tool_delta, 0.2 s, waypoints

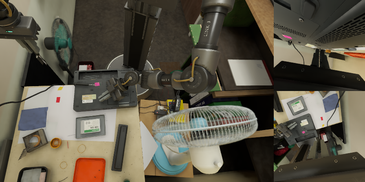R -315 448 323, 0 100 0, -100 0 -3, 10. L -112 746 251, -76 54 -36, 43 1 -90, 5. Base. Camera 1529, 9 92 37, 99 -10 0

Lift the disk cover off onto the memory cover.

R500500494500500500490 L500500499500500500501 B500500500
